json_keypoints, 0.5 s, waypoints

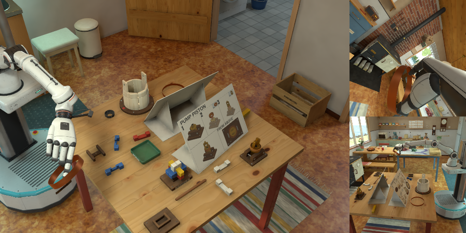R 944 -288 325, 17 -53 -83, 77 -46 44, 74, tips 22 5 179, 21 140 179, 9 61 105, -14 57 94, -30 56 85. Base. Camera 1863 -774 1464, -44 59 -68, 80 60 0
{"arm": {"points": [924.0, -224.3, 424.7, 907.8, -266.2, 303.8, 980.5, -309.2, 345.7], "thumb": [22.5, 4.9, 178.8], "index": [21.4, 139.6, 178.9], "middle": [9.2, 61.5, 105.4], "ring": [-14.2, 57.2, 93.7], "little": [-30.1, 55.6, 85.0]}, "base": [0.0, 0.0, 0.000]}

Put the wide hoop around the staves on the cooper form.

{"arm": {"points": [922.7, -222.5, 425.2, 883.7, -251.1, 291.2, 1002.2, -321.0, 359.8], "thumb": [22.4, -35.7, 166.6], "index": [21.4, 181.9, 157.5], "middle": [9.2, 62.1, 104.7], "ring": [-14.3, 57.3, 93.5], "little": [-29.7, 55.8, 84.3]}, "base": [6.3, 80.0, -0.204]}
